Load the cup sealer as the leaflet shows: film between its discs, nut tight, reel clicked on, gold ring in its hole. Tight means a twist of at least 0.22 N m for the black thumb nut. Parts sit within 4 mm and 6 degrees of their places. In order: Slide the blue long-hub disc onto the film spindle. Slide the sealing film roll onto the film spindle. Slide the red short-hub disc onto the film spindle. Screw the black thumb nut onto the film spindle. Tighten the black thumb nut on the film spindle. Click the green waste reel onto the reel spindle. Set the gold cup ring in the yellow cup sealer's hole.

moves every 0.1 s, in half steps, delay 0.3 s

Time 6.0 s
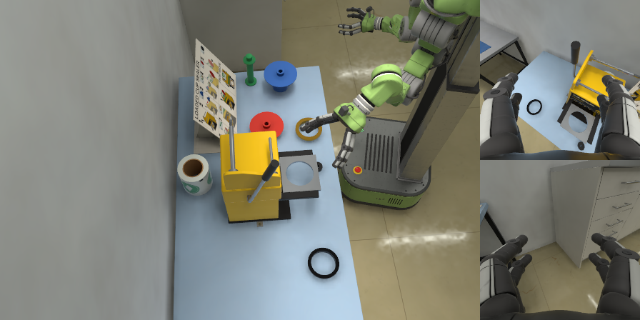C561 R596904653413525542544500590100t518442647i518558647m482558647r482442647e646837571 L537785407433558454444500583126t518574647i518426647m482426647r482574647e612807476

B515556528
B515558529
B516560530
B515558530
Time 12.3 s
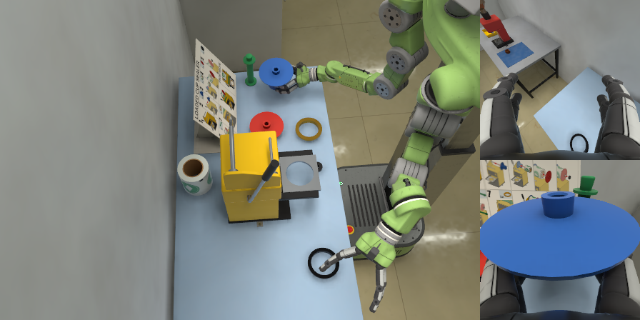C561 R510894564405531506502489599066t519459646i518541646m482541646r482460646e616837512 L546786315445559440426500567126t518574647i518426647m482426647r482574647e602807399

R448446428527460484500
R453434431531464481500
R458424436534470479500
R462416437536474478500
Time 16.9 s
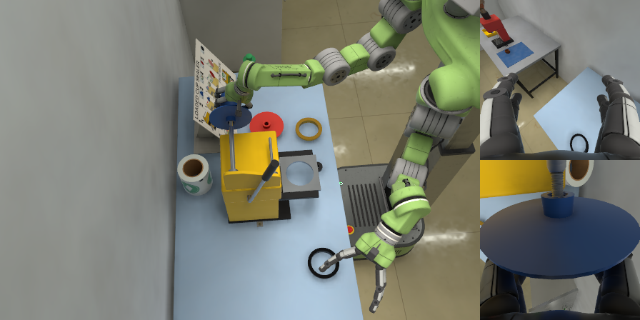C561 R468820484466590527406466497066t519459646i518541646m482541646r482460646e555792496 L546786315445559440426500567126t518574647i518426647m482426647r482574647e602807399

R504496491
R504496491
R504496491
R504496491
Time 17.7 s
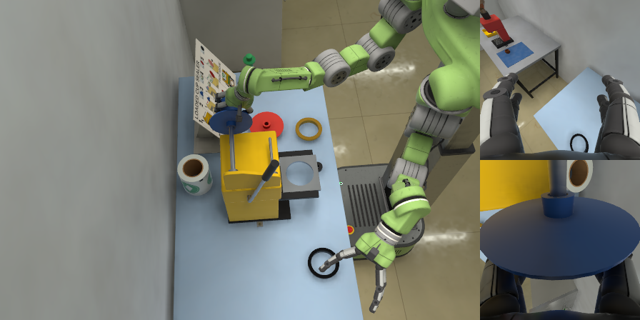C561 R468820479466590527406466497066t519459646i518541646m482541646r482460646e554791493 L546786315445559440426500567126t518574647i518426647m482426647r482574647e602807399

hold
hold
hold
R503498495
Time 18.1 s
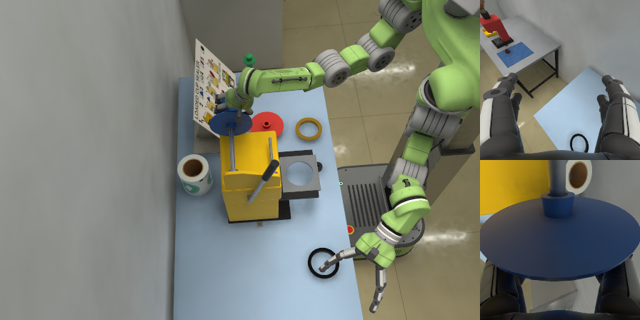C561 R468820477466590527406466497066t519459646i518541646m482541646r482460646e554790493 L546786315445559440426500567126t518574647i518426647m482426647r482574647e602807399

R504498483
R504496466
R505496454
R505498448
R505498448
R505498446
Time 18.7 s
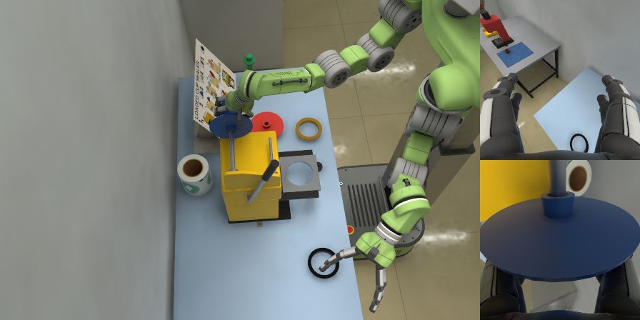C561 R468820472466590527406466497066t519459646i518541646m482541646r482460646e554788489 L546786315445559440426500567126t518574647i518426647m482426647r482574647e602807399

R505500446
R505500448e494484468
R505500446500498500500e494482468
R505500446e494478468
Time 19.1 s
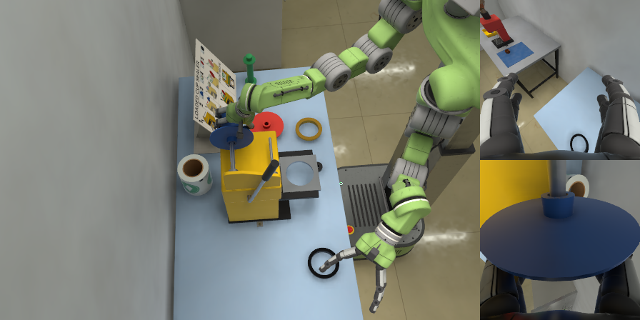C561 R469820458466590527406466497066t519459646i518541646m482541646r482460646e552784482 L546786315445559440426500567126t518574647i518426647m482426647r482574647e602807399

R505500446e494474468
R506500448e495474468
R505500454e493474471
R505500462e496478476
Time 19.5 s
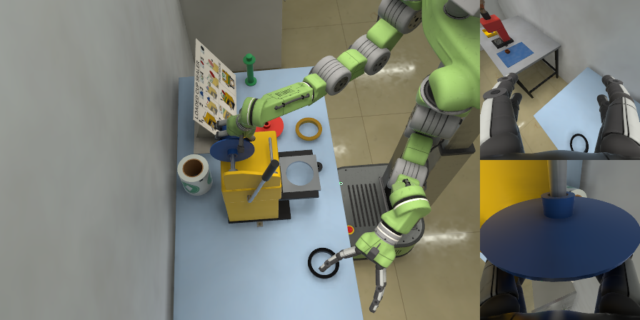C561 R469820448466590527406466496066t519459646i518541646m482541646r482460646e551779475 L546786315445559440426500567126t518574647i518426647m482426647r482574647e602807399

R506500475e496484483
R504500484e497492489 Le498498500
R504500493
R504500499
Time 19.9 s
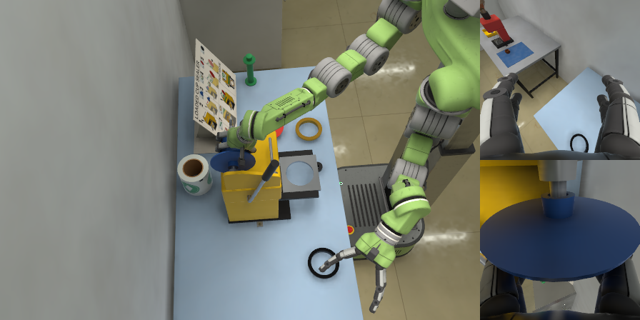C561 R470820437466590527406466496066t519459646i518541646m482541646r482460646e550774470 L546786315445559440426500567126t518574647i518426647m482426647r482574647e602807399

hold
hold
R504498501
hold
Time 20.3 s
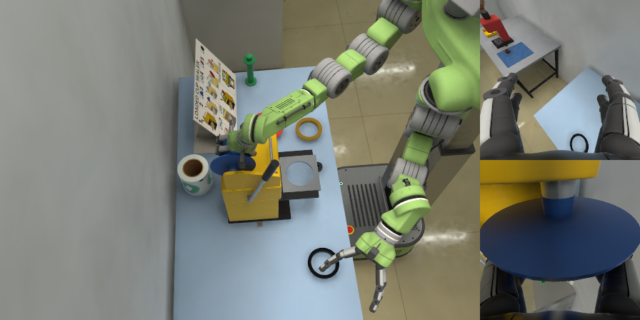C561 R470820437466590527406466496066t519459646i518541646m482541646r482460646e550773469 L545786316445559440426500567126t518574647i518426647m482426647r482574647e602807399

hold
hold
R504498501500500500500t500528494i501453484m501453484r501548483
R504500499t500512499i500479497m500479497r500522497
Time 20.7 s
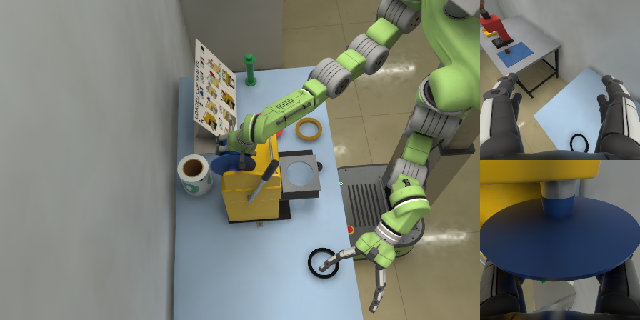C561 R470820437466590527406466496066t519459646i518541646m482541646r482460646e550773469 L546786315445559440426500567126t518574647i518426647m482426647r482574647e602807399

Rt500499500i500500501m500500501r500500501
Rt500499500i500501500m500501500r500499500
R502502499t500499500i500501500m500501500r500499500
Rt500498500i500501500m500501500r500498500
Rt500496500i500503500m500503500r500496500
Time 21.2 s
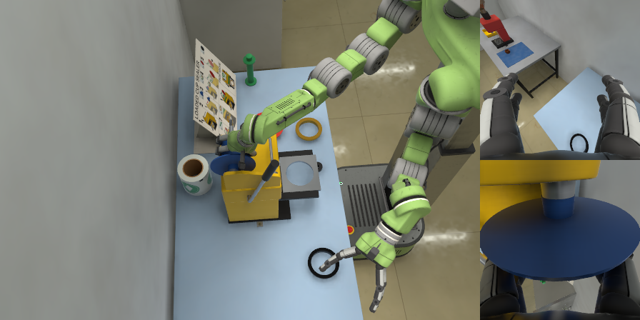C561 R470820436466590528406466497071t519457646i518544647m482543647r482458647e550773469 L546786315445559440426500567126t518574647i518426647m482426647r482574647e602807399

Rt500491500i500509500m500509500r500489500
Rt500490500i500509500m500511500
Rt500493500m500507500
hold
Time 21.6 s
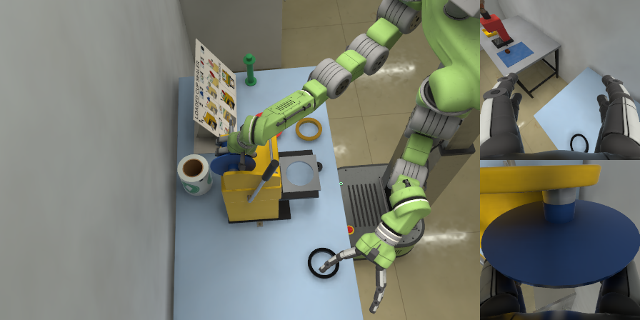C561 R470821436466590527406466496079t519453646i518548647m482548647r482453647e550773469 L546786315446559440426500567126t518574647i518426647m482426647r482574647e602807399

R503498503
hold
hold
hold
hold
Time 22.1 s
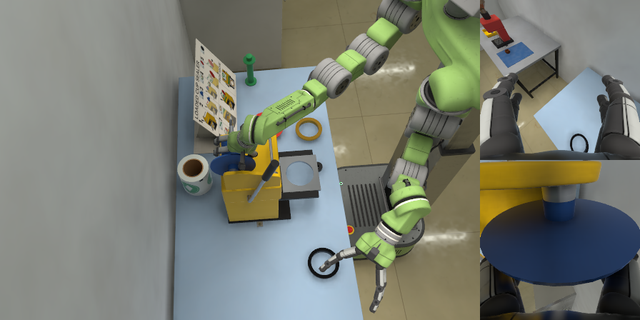C561 R470820436466590527406466496092t519446646i518554647m482554647r482446647e550773469 L546786315445559440426500567126t518574647i518426647m482426647r482574647e602807399

hold
R503498505
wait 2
R506490501t500499500i500501500r500499500
R511480498t500493500i500507500m500506500r500493500
R515466496t500488500i500512500m500512500r500488500
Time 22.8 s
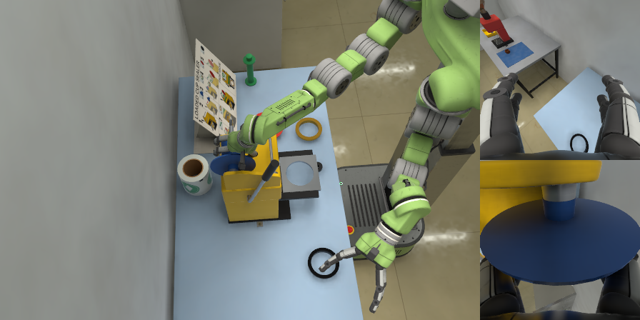C561 R470820436466590527406466496092t519446646i518554647m482554647r482446647e550773469 L546786315445559440426500567126t518574647i518426647m482426647r482574647e602807399

R518452494t500484500i500516500m500516500r500484500
R522442495496502501500t500487500i500514499m500514499r500486499
R522438503491504502500
R511446531483512504500m500503500r500497500
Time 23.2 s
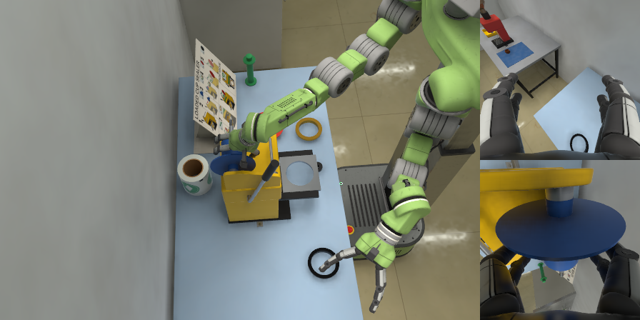C561 R473812434466590527406465497122t519431647i518569647m482569647r482431647e551770468 L546786315445559440426500567126t518574647i518426647m482426647r482574647e602807399

R499456562474520504500
R488468590464526506500
R482474609457530508500
R480478617454532509500e505542590 Le499498498
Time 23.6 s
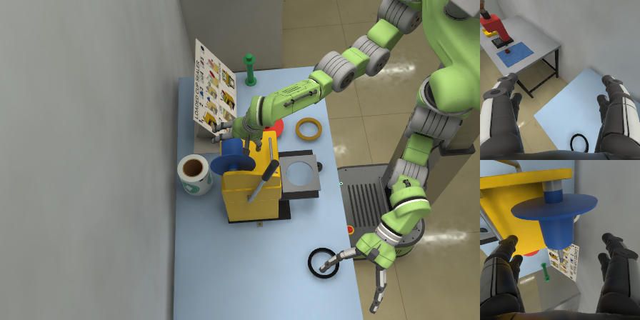C561 R474801442465592516408463512126t519426647i518574646m482574647r482426646e553769475 L546786315445559440426500567126t518574647i518426647m482426647r482574647e602807399

R478480614454532509500
R480482606457530508500
R483482595463526507500
R489488571472520505500
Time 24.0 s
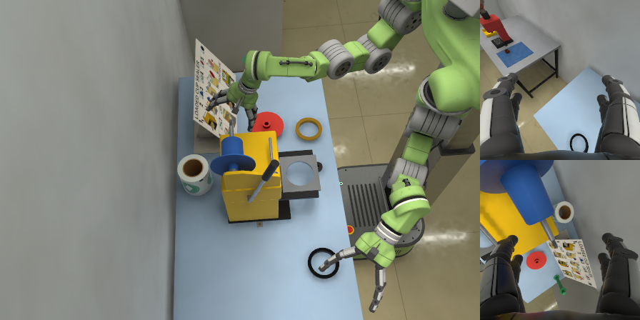C561 R468797466459591493417466545126t519426647i518574646m482574647r482426647e555778494 L545786316445559440426500568126t518574647i518426647m482426647r482574647e602807399

R493492546483514504500
R497496522491506502500
R500498508
hold
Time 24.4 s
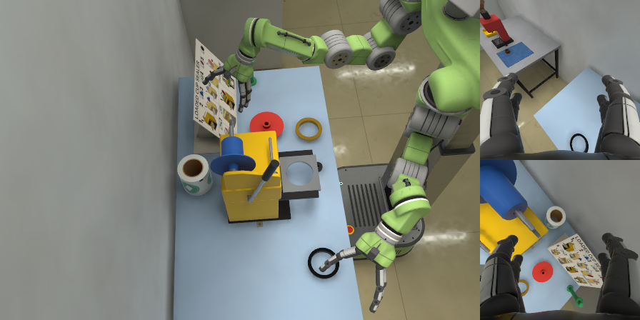C561 R466794478454587482426473561126t519426647i518574646m482574647r482426647e557782506 L546786315445559440426500567126t518574647i518426647m482426647r482574647e602807399

hold
hold
B507496507
B518490519
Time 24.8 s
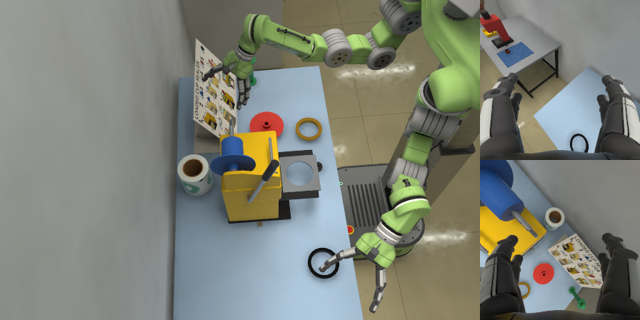C561 R465794479454587481426474561126t519426647i518574646m482574647r482426647e557782506 L546786315445559440426500567126t518574647i518426647m482426647r482574647e602807399

B529484531
B538479540
B545475546
B548475549
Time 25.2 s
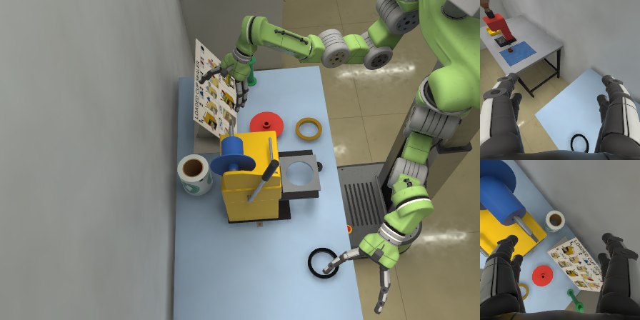C561 R460793473454586479423473557126t519426647i518574646m482574647r482426647e548782506 L549786314448558437423500563126t518574647i518426647m482426647r482574647e599807401

B545476547
B539479541
B530484532
B519490521
